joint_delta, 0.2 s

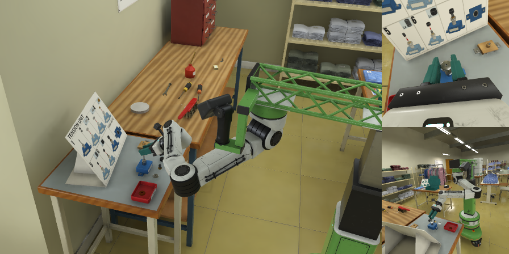R joints -61 78 96 124 -22 -69 106, 870 0 113, 84 0 -54, 0 -100 0, 27. Torso joints 447. Base. Camera 154 1249 1171, 30 -78 -54, -93 -38 3

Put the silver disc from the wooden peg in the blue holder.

R500497504498505502499490
